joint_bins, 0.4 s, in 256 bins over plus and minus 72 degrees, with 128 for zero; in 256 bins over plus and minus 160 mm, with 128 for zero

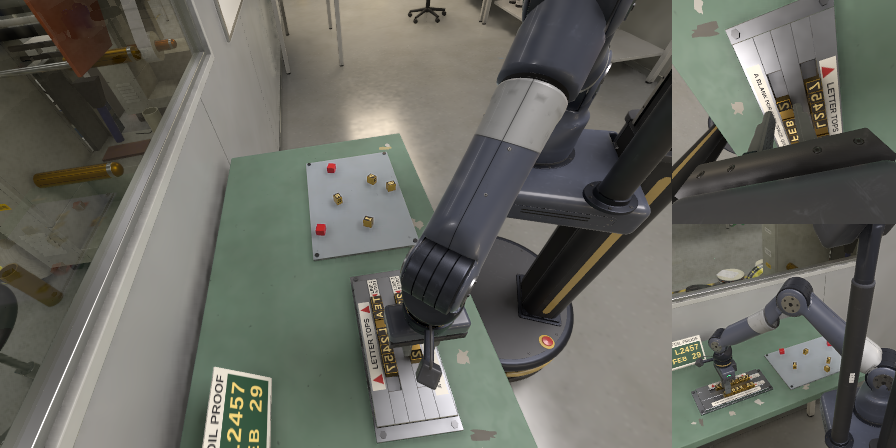R joints -69 59 66 0 55 -44, 256 523 50, 0 0 -100, 92 40 0, 29. Torso joints 527. Base. Camera 280 733 594, 27 -60 -75, -95 -30 -10

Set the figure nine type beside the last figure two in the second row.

139 113 156 128 114 113 67 128 128 128 128
